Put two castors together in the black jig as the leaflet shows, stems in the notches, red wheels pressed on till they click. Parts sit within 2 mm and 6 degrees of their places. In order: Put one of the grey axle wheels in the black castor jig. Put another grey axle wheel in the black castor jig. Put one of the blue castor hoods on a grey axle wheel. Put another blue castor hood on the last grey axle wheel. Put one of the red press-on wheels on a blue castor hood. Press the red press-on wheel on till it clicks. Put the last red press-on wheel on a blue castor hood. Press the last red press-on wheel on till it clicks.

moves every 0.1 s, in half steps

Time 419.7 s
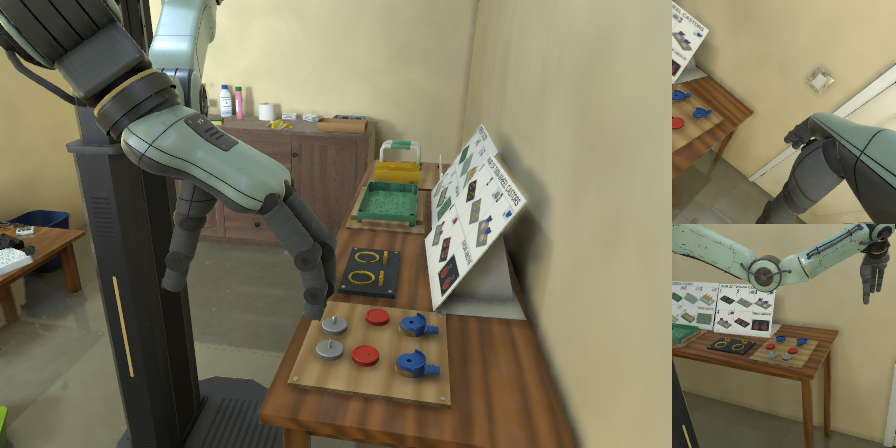C522 R480554348500600500599500489115t519487648i527625649m505626650r484626645e440526426

hold
B495500500
B485500500
B476500500
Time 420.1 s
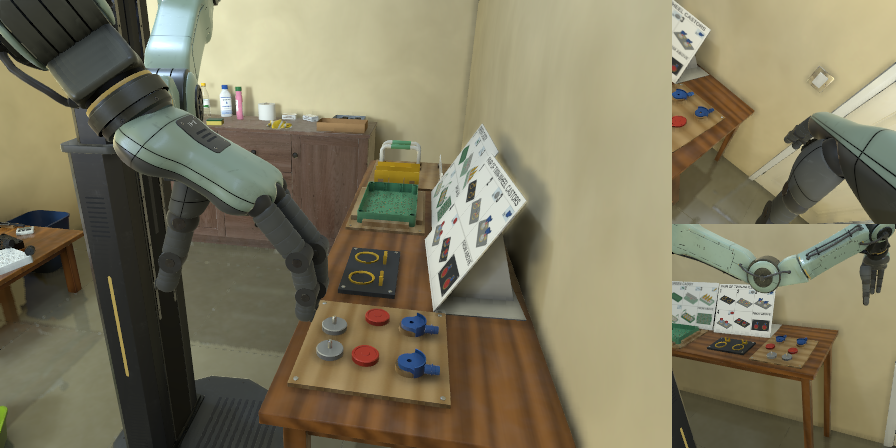C522 R477555348499600500599501489115t519487648i527625649m505626650r484626645e437526427

B475500500
B484500500
hold
hold
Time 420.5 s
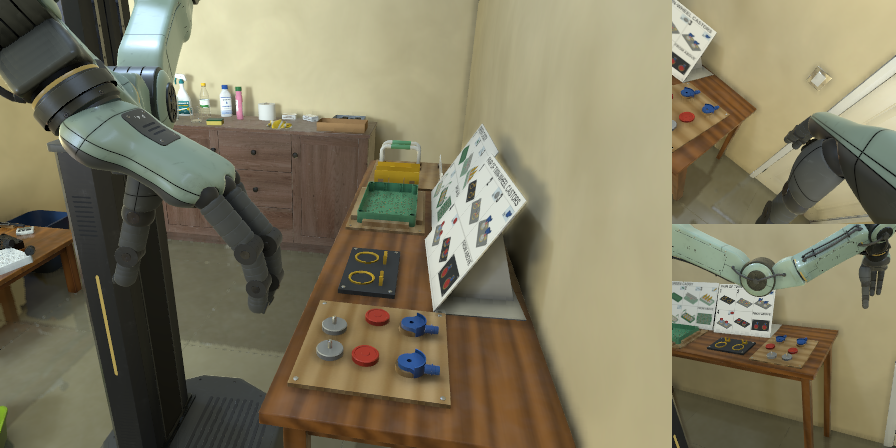C522 R468554349501600500599499489115t519487648i527625649m505626650r484626645e430526427

hold
hold
hold
hold
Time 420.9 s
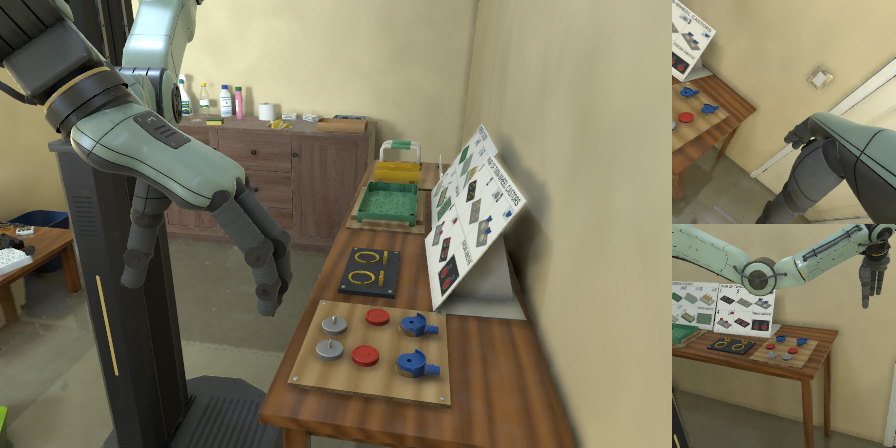C522 R470554349500600500599500489115t519487648i527625649m505626650r484626645e431526427

hold
hold
hold
hold
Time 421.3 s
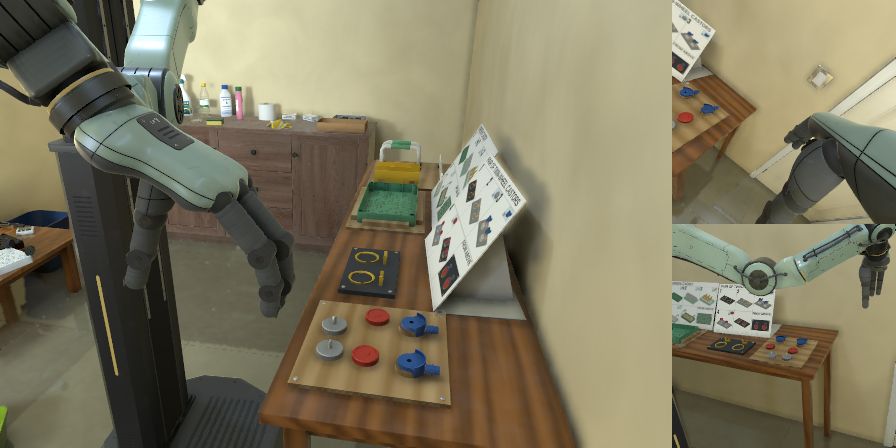C522 R471554349500600500599500489115t519487648i527625649m505626650r484626645e430526427

hold
Ri501500500m501500500r500488501
Ri502500500m502500500r500451492
Ri503500500m502500500r502429465
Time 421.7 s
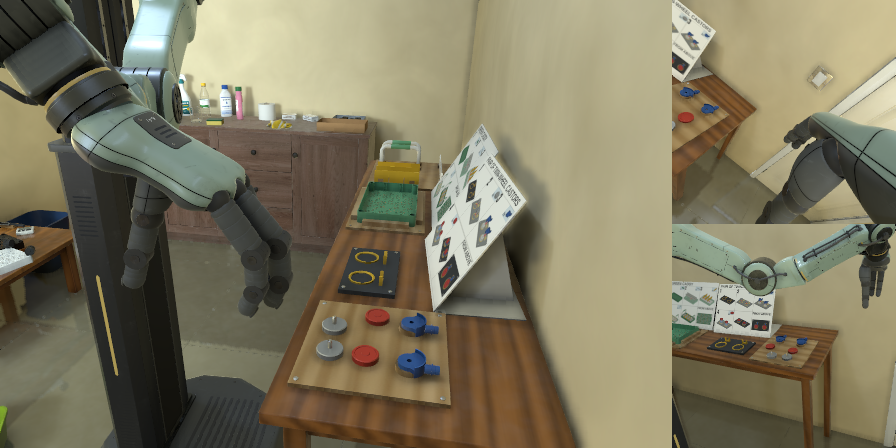C522 R470554349500600500599500489115t519487648i529625649m506626650r483594644e430526427

Rm502500500r503439437
Rr503470444
Rr501494468
hold
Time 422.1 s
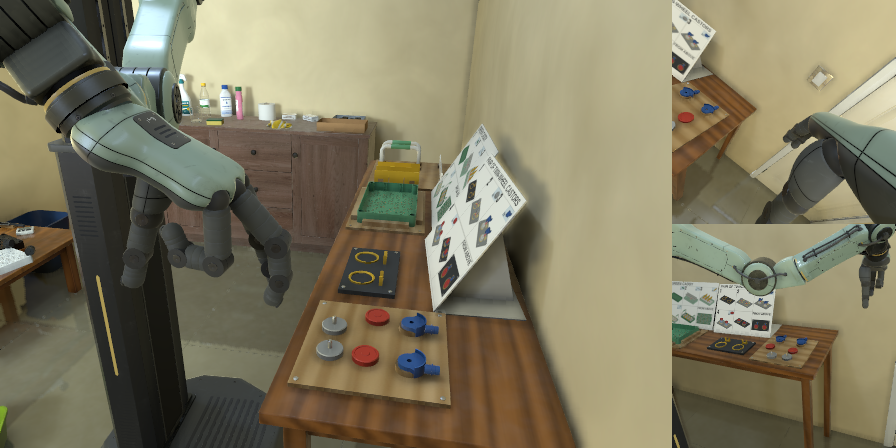C522 R470554349500600500599500489115t519487647i530625649m508626650r486548581e430526427

Ri500499500
R501502504t500504501i500494501m500496500
R504506513t500507501i500491501m500493500
R508514526500498500500t500510501i500489500m500490500
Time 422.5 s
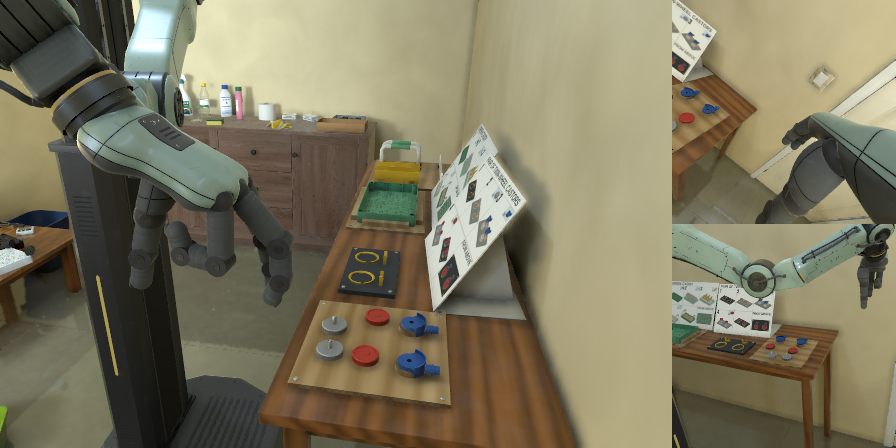C522 R471555351500600500599500489108t520492649i530617650m508621650r486548580e431528428

R513524540500494500500t500510500i500489500m500489500
R518532557500490500500t500511500i500489500m500489500
R524542573500486500500t500511500i501490500m500489500
R527548582500482500500t500511500i501489500m500489500
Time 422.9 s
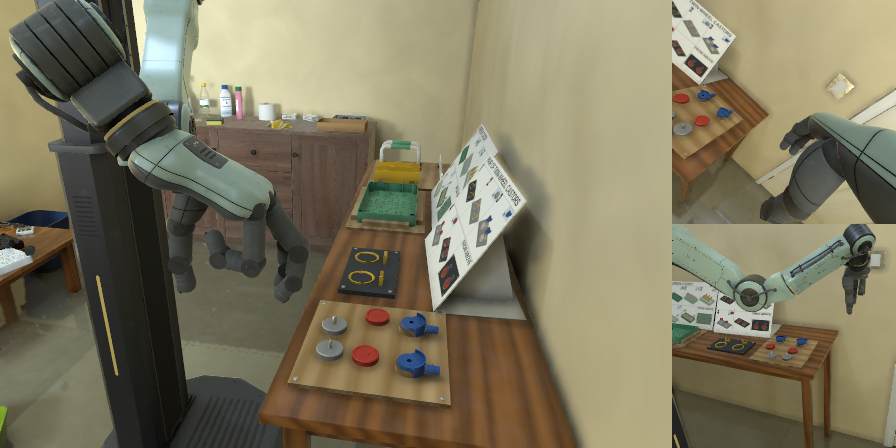C522 R475563365500600499600500498081t520506649i531603650m508607650r486548580e432539437

R527548584503480500500t500511500i500491500m500489500
R527550584503480500500t500509500i500495500m500495500
R528550586501482499500t500503500i500497500m500495500
R528550586501482499500t500503500m500496500
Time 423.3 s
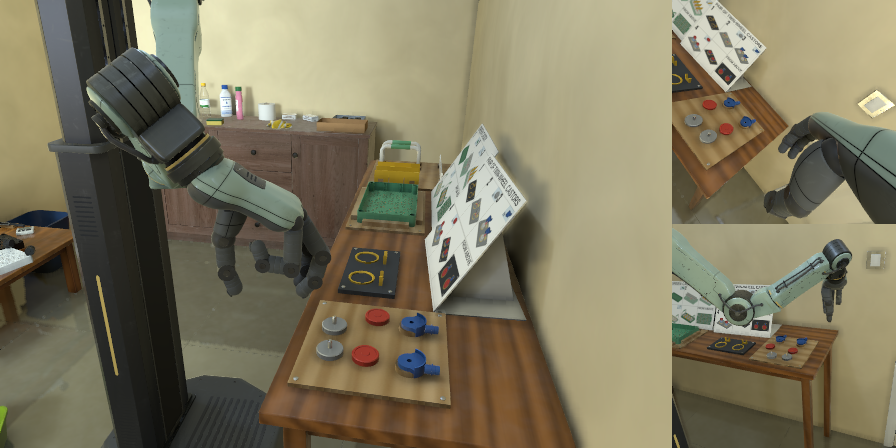C522 R481574384501600499599500513064t520515649i531596650m508598650r486548580e434552450

R528550586501480501500t500506500i500496500r500500498
R525550586501480501500t499500500i500499500m500499500r500500499
R527550584503482500500t500503500i500498500m500498500
R528550586503482500500t500499500i500501500m501500500r500500501
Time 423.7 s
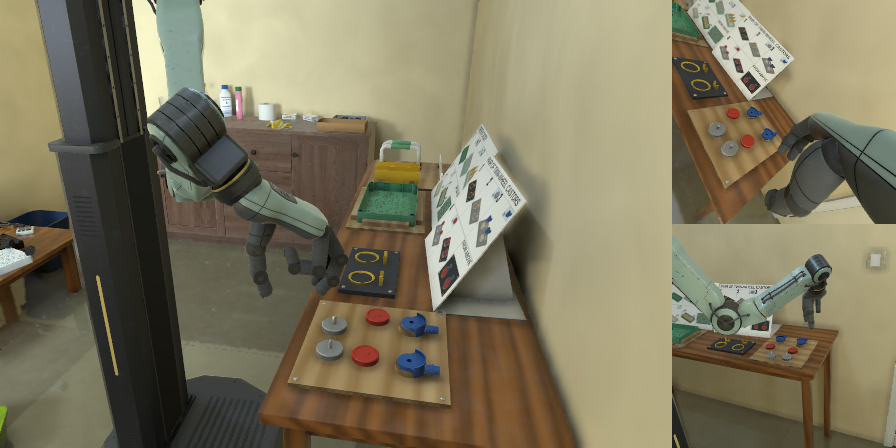C522 R487586403500600500596500527058t519517649i531594650m508595650r486548579e436562464

R527550584501482499500i500501500
R527550584501480499500t500499500m500501500
R527550584503480500500
R527552584501482501500
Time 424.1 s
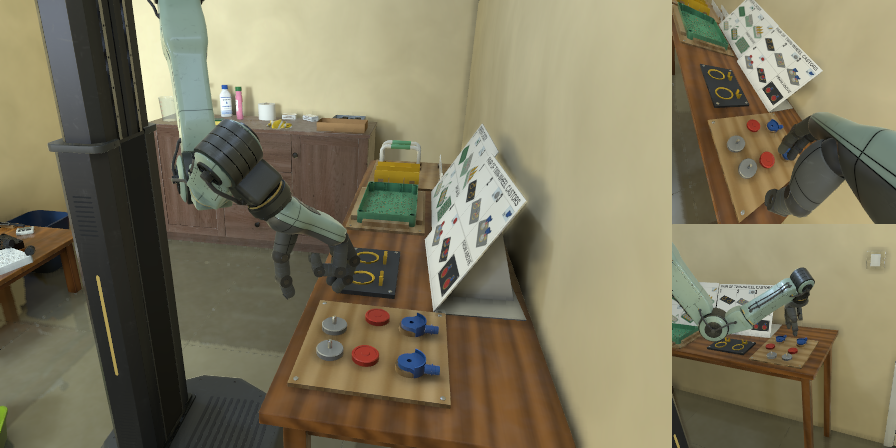C522 R492596420500600500592500540059t519517649i531595650m508596650r486548580e436569478

R525556583500482500500
R526558580501482499500
R524560576501482499500
R520562569501484499500
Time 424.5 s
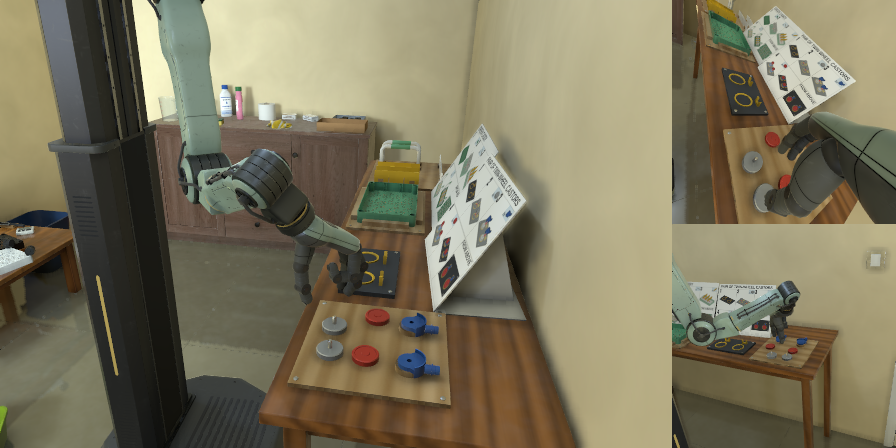C522 R498611440500600500584500554059t519517649i531595650m508596650r486549580e434573490

R516560559501488499500
R515552546
R510544534
R506532524
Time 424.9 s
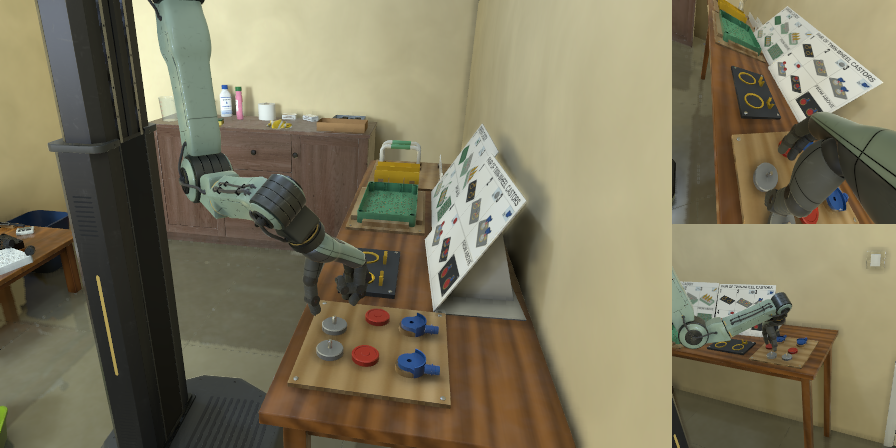C522 R501621449500600500582500557059t519517649i531595650m508596650r486549580e432575498

R505520514
R503510506
hold
hold
R500500500
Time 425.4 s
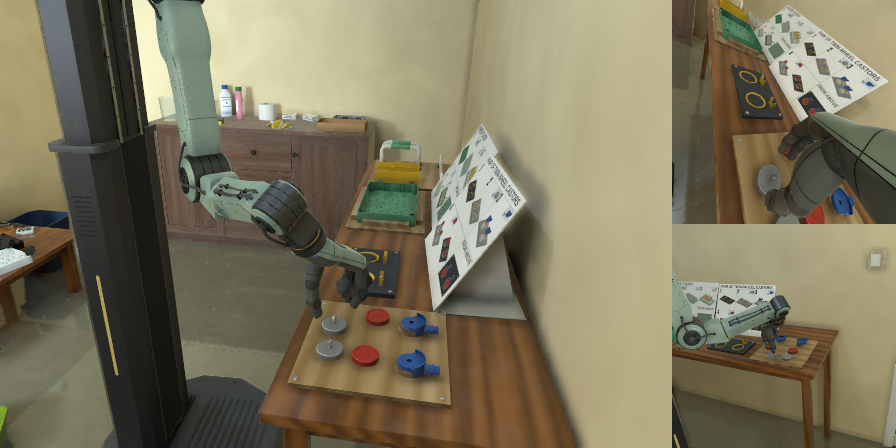C522 R502624451500600500582500557059t519517649i531595650m508596650r486548580e431576500

R500506500
R500514500
R500526500
R500534500500502500500
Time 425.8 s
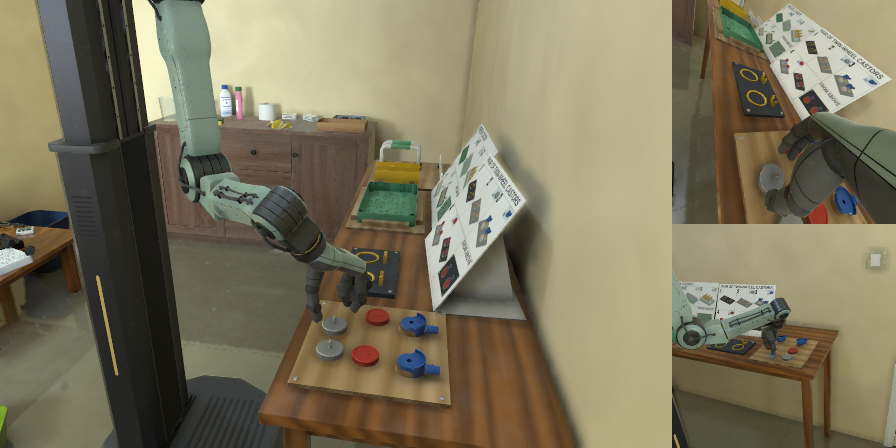C522 R502627451500600501582500557059t519517649i531595650m508596650r486549580e431576500

R499534501
R499528501t500502500i500498500m500498500
R500518500t500505500i500495500m500495500
R501510499i500495500
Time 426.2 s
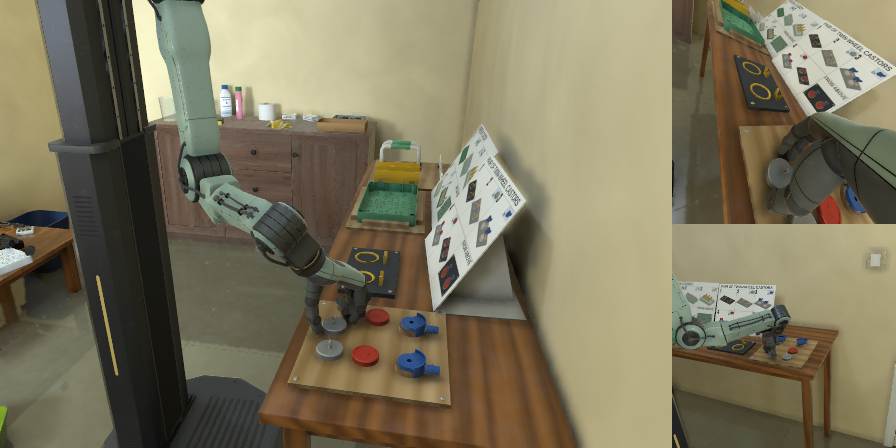C522 R502633451500600501583500556056t520518649i531593650m508594650r486548580e431576500

Rt500505500i500495500m500495500
Ri500495500m500495500
Ri500495500m500495500
Rt499505500i500494500m500495500
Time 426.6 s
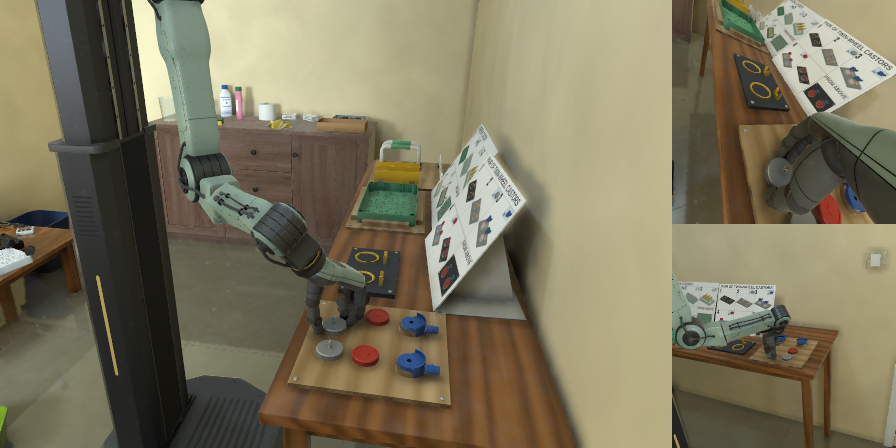C522 R502633451500600500583500556048t520520649i531587650m508588650r486548580e431576500

Rt499505500i500494500m500495500
Rt499506500i500494500m500498500
Rt500504499i500498499
R499496501t500510499i499497499m500497499r500500498
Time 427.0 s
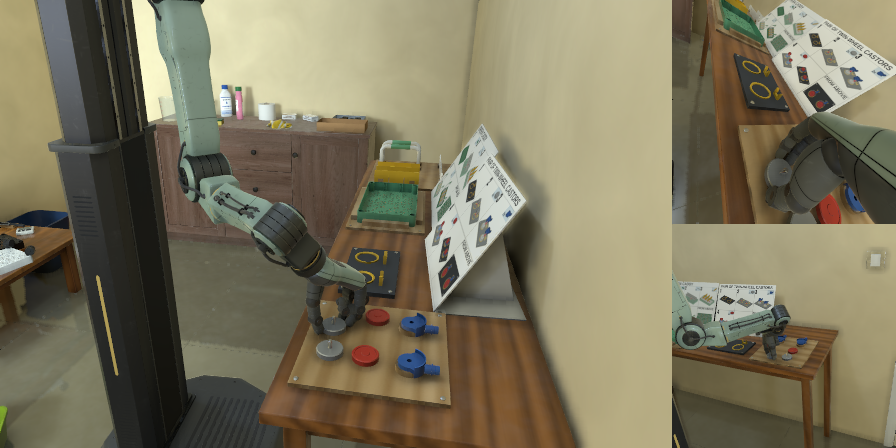C522 R502633451500600500583500556044t520521649i531583651m508585650r486548580e431576500

R499482501t501516497i499494498m500494498r500500496
R501460501t501517497i499492498m500492497
R504444510t501517497i499491498m500491497r500500496
R511444541r500500497
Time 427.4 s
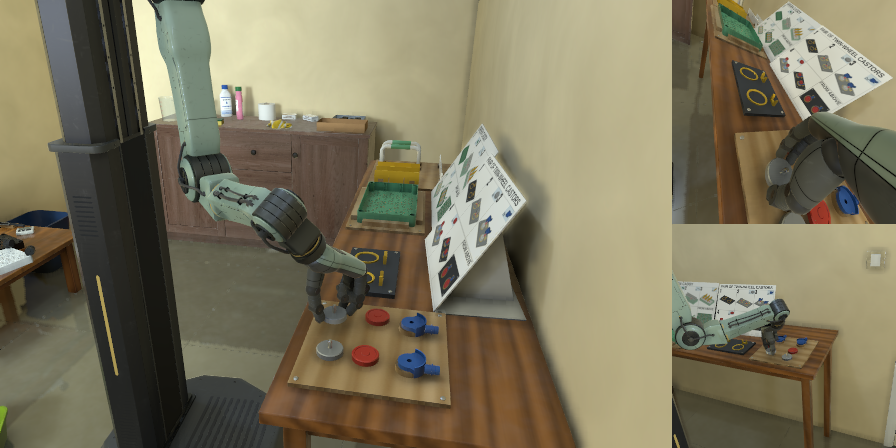C522 R502625452500600500583500556042t520523649i531583650m508585650r486549576e431576501

R521458576500500500500r500500497
R528478594r500501497
R529492601
R529498604r500501497
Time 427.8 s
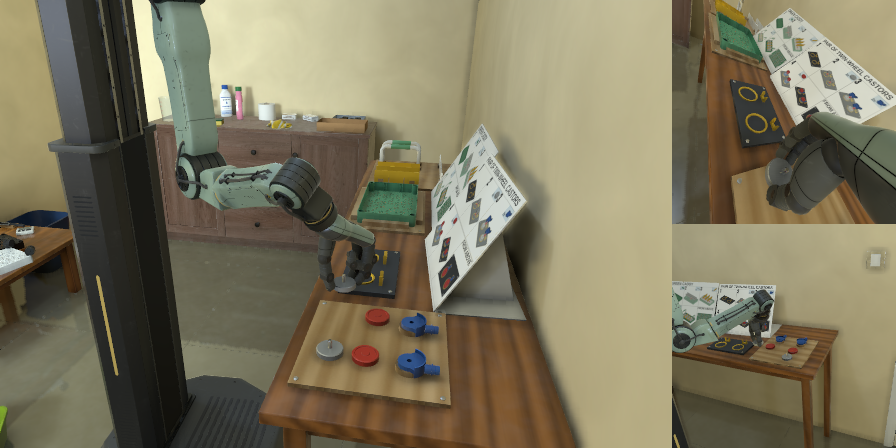C522 R506619468500600499583500556042t519523649i531583650m508585650r486549572e426577510

R529500604
R529502604t502517497r500501497
R529502604
R529500607
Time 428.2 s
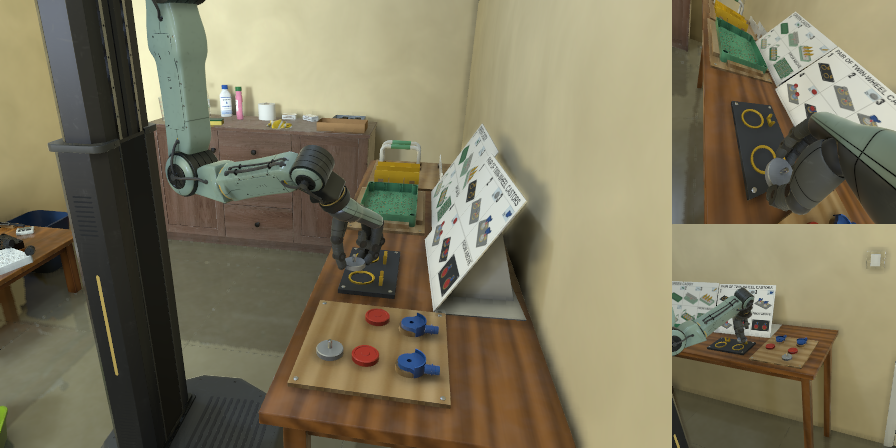C522 R513619494499600499583501556042t520523649i531583650m508585650r486550569e419577517

R530500606r500501499
R529500604
R529502601
R527510593
